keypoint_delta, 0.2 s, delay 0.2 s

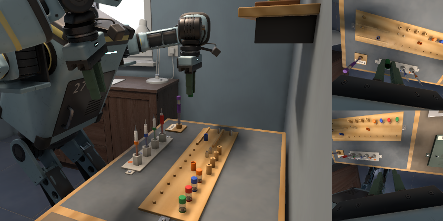R -160 131 593, 10 97 22, -16 24 -96, 26. L 81 205 895, 0 100 0, -40 0 -92, 15. Base. Camera 414, -1 30 96, 100 2 0

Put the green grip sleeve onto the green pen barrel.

R500501500 L408498490501500507496500495
